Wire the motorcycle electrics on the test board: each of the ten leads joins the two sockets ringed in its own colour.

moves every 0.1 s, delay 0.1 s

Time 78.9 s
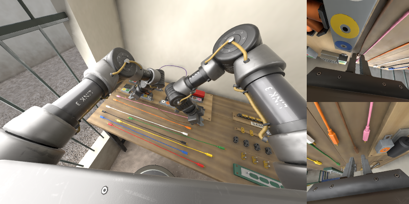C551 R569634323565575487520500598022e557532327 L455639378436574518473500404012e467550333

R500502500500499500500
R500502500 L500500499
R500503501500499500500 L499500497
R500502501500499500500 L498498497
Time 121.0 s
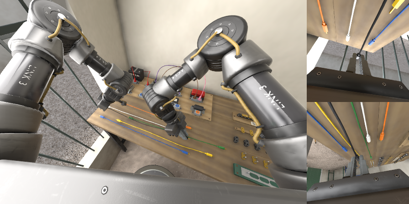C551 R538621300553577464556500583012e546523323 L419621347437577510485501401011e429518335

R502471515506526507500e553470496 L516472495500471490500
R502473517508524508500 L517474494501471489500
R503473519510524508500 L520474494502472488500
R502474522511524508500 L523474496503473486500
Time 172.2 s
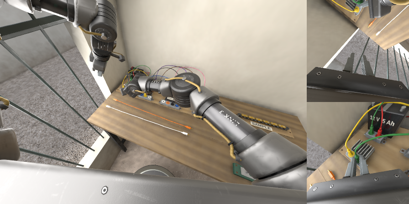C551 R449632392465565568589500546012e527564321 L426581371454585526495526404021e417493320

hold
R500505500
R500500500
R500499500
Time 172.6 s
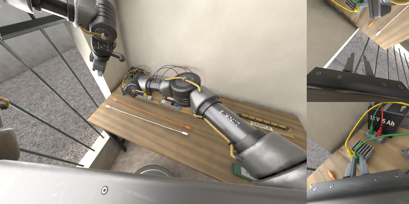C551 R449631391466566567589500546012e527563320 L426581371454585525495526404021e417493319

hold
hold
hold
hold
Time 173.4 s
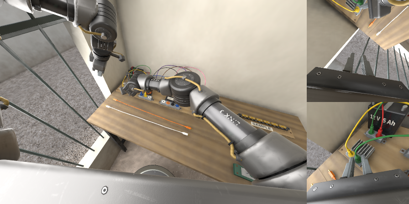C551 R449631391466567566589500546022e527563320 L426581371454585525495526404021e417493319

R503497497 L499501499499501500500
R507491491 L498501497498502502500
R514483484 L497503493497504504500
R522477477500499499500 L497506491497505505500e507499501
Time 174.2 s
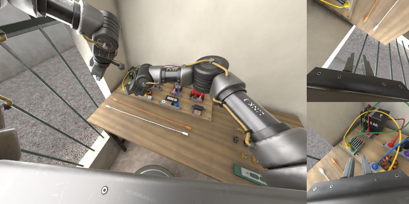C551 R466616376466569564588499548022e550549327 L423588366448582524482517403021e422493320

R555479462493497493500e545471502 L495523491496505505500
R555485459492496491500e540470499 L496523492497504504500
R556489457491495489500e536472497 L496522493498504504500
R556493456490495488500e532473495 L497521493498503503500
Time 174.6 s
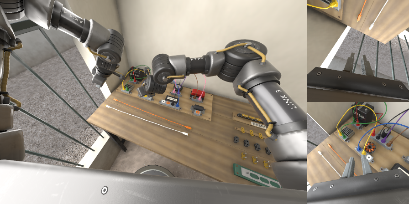C551 R491608358472580554584493554022e567538327 L421598362444579524475512404021e424498324

R557497454488495488500e530463491 L497521494498503503500
R557500453488494487500e527457488 L497520495498503503500
R556502452487494486500e522458486 L498519496498502503500
R556503451486494485500e522468487 L498519496499502502500
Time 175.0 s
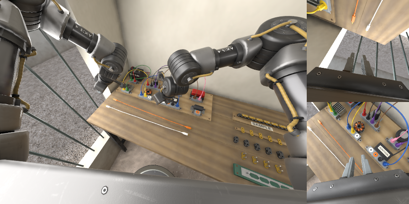C551 R511608342481589541579489561022e578523323 L420605360442578524471508405021e426504328

R556506451485493484500e518475488 L498520496499502502500e501519509
R556510451483492481500e511475489 L498522496498503502500
R551513455482491479500e500483494 L499523497498502502500
R544516460480490478500e490494500 L498524498498502502500
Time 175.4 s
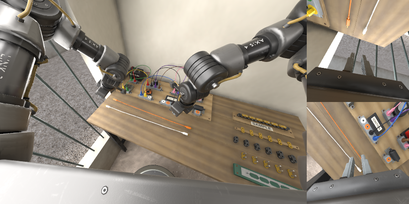C551 R532611323501598520569485571022e583514319 L419614359441577524468505405021e427512332

R535520466479490478500e475498504 L498524498499502502500
R527523473479490477500e460501507 L499523499499503502500
R518524480480490477500e450512511 L499522499499502502500
R511525485480490478500e445525512 L499522499499502502500
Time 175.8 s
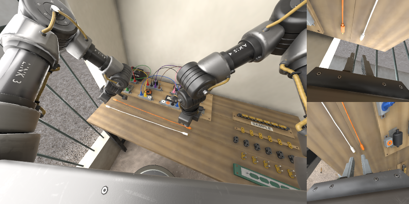C551 R543620312530595495553488584022e570515322 L419623358439575525465502406021e430520335

R505525490481490479500e442528510 L499520499
R501524494483491481500e438524504 L500518499499501501500
R499520498487492485500e443522499 L500514499499501501500
R497515499490494489500 L500510499e499512503
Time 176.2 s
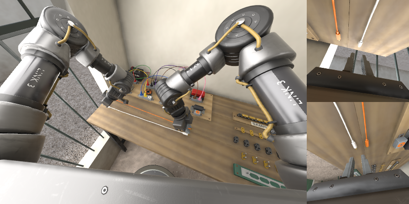C551 R545630309556580479539497592022e547525324 L419631358438574524464500407021e433527337

R498512500493496492500 L500506499
R498508500496498495500 L501504500
R499505500498499497500 L501503500
R500501500499499498500
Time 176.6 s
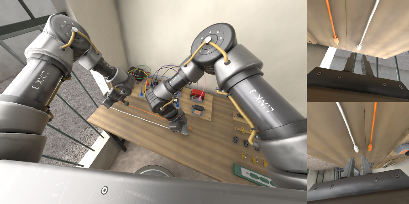C551 R544633309562575476536500593022e538531323 L419633358438574525464500407021e432529337

hold
R500500500
hold
hold
R500506500 L500505500
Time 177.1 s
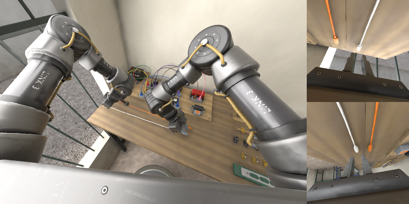C551 R544633309563574476536500593022e538532323 L419633358438574525464500407021e432529337

R500511500 L500510501
R500514500 L500514501
R500514500500501500500 L500515500
R500512500 L500512500
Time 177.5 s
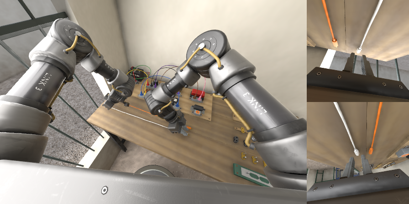C551 R544637309563574476536500593022e537536324 L419637358438574524464500407021e433534338

R500509500 L500509500
R500505499 L500505500e498507501
R500503499 L500503499
hold
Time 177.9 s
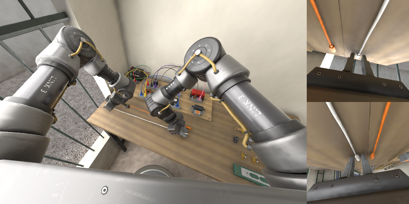C551 R544640309562574475537500593022e536538324 L419640358438574525464500407021e433537339

hold
R500501500500500500479 L500501500500500500479
hold
hold
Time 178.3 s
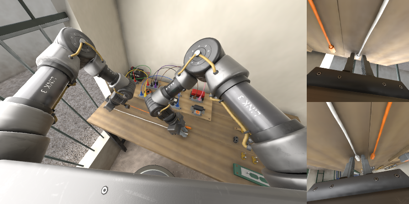C551 R544640309563574476537500593021e536539324 L419640358438574524464500407012e433537339

hold
R501501501
hold
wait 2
R500492501 L502491502
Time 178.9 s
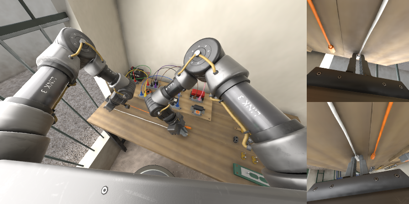C551 R544640309562574475537500593012e536539324 L419640358438574525464500407011e433537339

R499481502 L504481504
R497468502500503501500 L507468509500498500500
R496460501500507501500 L511460514499494499500
R497456502502514504500 L515455524499487496500
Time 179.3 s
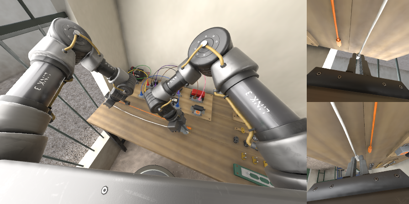C551 R543630310561575473540500592012e540529323 L421630361438575522467500406011e433528337

R498456503504520506500 L519455533498480492500
R499460503505523509500 L520460534498475488500
R499465503506523510500 L521465530499474486500
R499470502509521511500 L521470524500474484500e509492497
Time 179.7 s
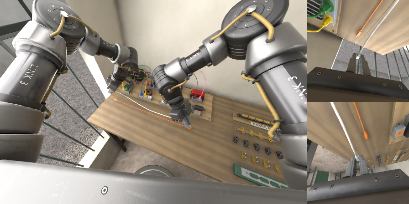C551 R542613311543583464565500576012e558515322 L429613373445584502497500400011e434521335

R499471503511519511500 L523471521502475482500e510490497
R500473505512518511500 L526472518504475481500e505490497
R500475507513517511500 L530474516505476481500
R499479511515517510500e543483482 L532479514507477482500
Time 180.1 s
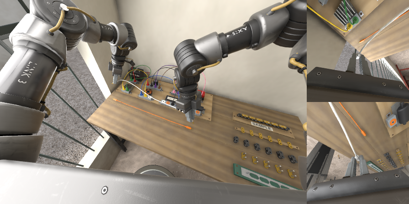C551 R542601313518594472583500555012e579506317 L441601382473596490535500406011e436517334

R497482514515516509500e536486483 L533484513508477482500e485491497
R494488517516514509500e528491486 L533489510510477482500
R492492520517512508500 L533493508511476483500
R488496524517509507500 L533497505512477484500
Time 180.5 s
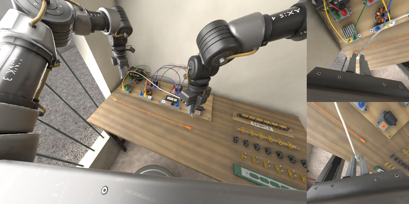C551 R540597319505599490592500540012e591502311 L453597386495600497560501420011e428514333

R486498527517507507500 L532499503513477485500
R483500530518504507500 L532500499516477486500
R481499532519502507500 L532500495518478486500
R479499533521500507500 L534499489520480486500
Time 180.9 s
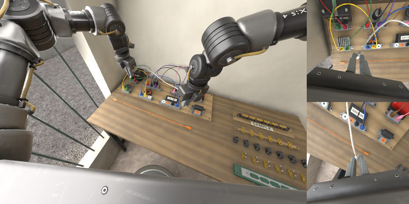C551 R534596331495599514594500533012e592503311 L466597386512597520582501443011e412517331

R478500535522500508500 L535499486521483487500
R475504540524500509500e491512510 L538503483523487487500
R474510545526500510500e487519514 L540509483525491488500
R474523547526500509500e486535521 L536524484523495489500
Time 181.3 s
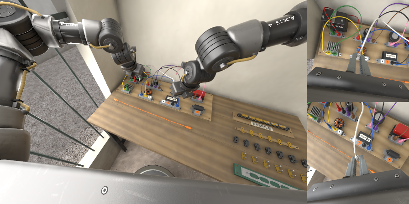C551 R524598347484588544594500533012e589508315 L480598380522583552592501460011e408522332

R476536545524500508500e489552525 L529536487520498491500
R483545538520500507500e494562523 L519544491514500493500
R491546529515500505500e502559516 L510544495510500496500
R498539517510500503500 L504538498
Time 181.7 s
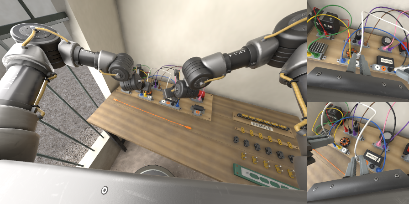C551 R516613362476571566594501533012e586529323 L489614375528568568592500462011e413537336

R501530509506500501500 L501529499
R502521503 L500519499
R501514501501499500500 L499513499
R500507500 L499506500
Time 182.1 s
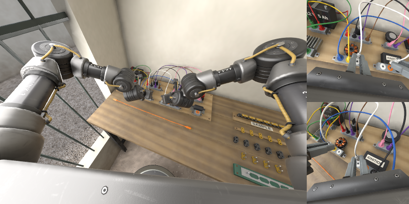C551 R517623365476567570594500533012e588540324 L489623375528566569593500462011e413546337

R500503500
L500500500
R500501499
L500500500
hold
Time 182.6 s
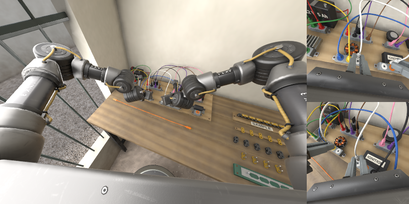C551 R517624365475567570594500534012e588541324 L489623375528566569592500462011e413546337

hold
R497503497 L503503497
R494507495 L506506495
R495510495 L505509496
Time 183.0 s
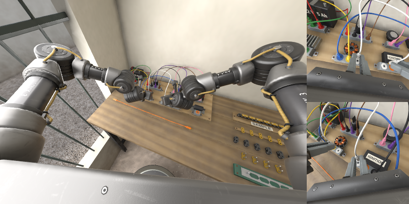C551 R516625364475567570594500534012e587542325 L490625374528566569592500462011e414547338

R498509498 L502509499
R500508500 L500508500
R500507500 L500507500
R500506500 L500506500
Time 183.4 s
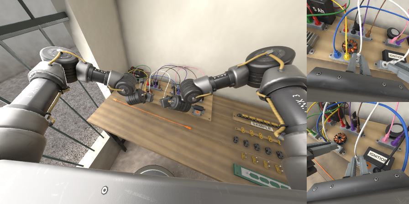C551 R515628363475567570594500534012e587545325 L491628374528566569592500462011e415550338

R500506499 L500506500
hold
hold
hold
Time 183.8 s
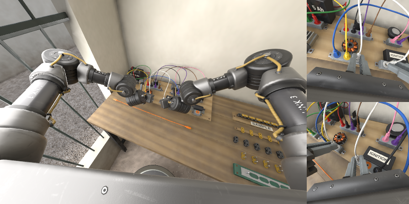C551 R515629364475566570594500533012e587546325 L491629374528566570593500462011e414551338

R500507500 L500506500
R500510500 L500509500
R500512500 L500512500
R500514500 L500513500499501500500
R500515500 L500514500
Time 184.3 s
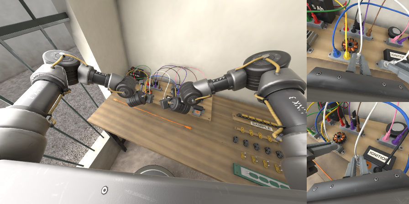C551 R515630364475565571594500533012e587548326 L491630375528565571593501462011e414554339

R500516500 L500512500
hold
hold
R500506500 L500505500
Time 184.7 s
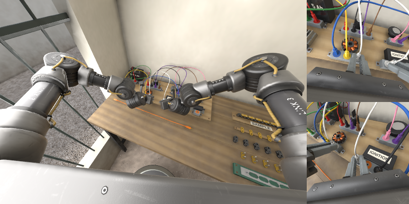C551 R515631365475565572594500533012e588549326 L491631375529564572593500462011e413554339

R500500500e496491501 L500500500
R500499500 L500498500
hold
R500498499
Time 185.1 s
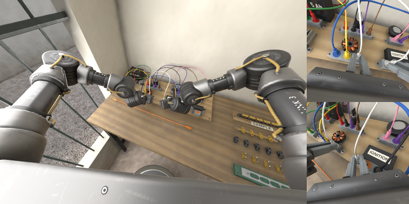C551 R515631363475567570594500534012e587546325 L491630374529566569592500461011e414552337

hold
hold
R500498499500500500510 L500498500501500500510
hold
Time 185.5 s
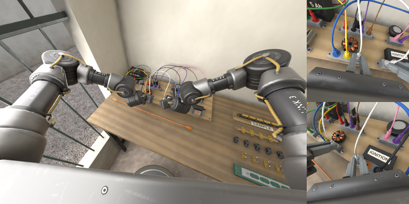C551 R515631363475568569594500534012e587546325 L491631374529567569592500461011e414552337

hold
hold
hold
hold
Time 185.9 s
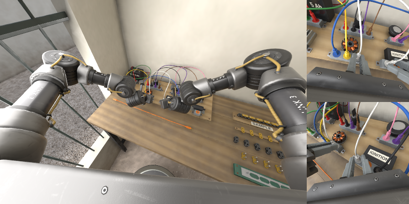C551 R515630363475567570594500534022e587546325 L491631374529566569592500461011e414552337

hold
hold
R501497497 L498498496
R503491491 L496491490499501501500
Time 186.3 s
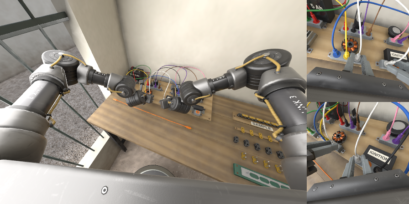C551 R515630363475567570594500534022e587546325 L491630374529566569592500461021e413552337

R506481484499500499500 L496482483498504505500
R507473479498499498500 L497474478496508510500
R507469479497498497500 L498470477494512516500
R506469482496498496500 L499469480491515521500
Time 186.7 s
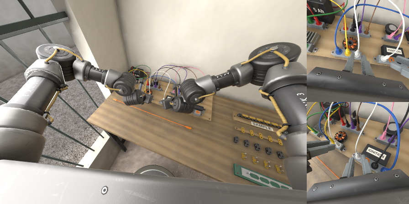C551 R517623357475569568594499535022e587537324 L489622367528571565589507454021e416541338

R506473484494497494500 L499473484490516524500
R507476485492497493500e495460492 L497476488490517525500
R510481485491495491500e499465491 L492482491490518524500
R512485484489494490500e502469490 L486486494490518524500
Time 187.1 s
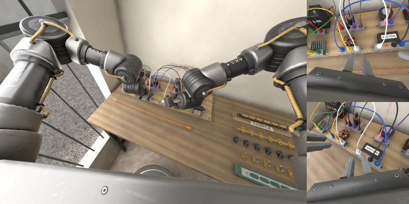C551 R520612350478576561592495539022e585522321 L488612361516585550571525434021e424524336

R514490482487493488500 L481491497490517523500
R516493481485493487500 L477493500490517524500e516474492
R518496480484492485500 L474496502490518524500e519473491
R520498479482491484500 L471498504491518524500e519480493
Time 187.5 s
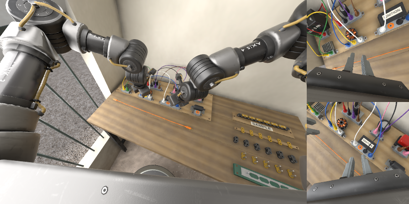C551 R527608342489590542585487551022e586512318 L479608360495594535538534414021e430515333

R521500478481490483500 L468500505491518523500e517489496
R522502478481490483500 L465502506490517523500e521489495
R523504478481490482500 L463504508490517523500e524489494
R523506476480489481500 L462506508491517524500
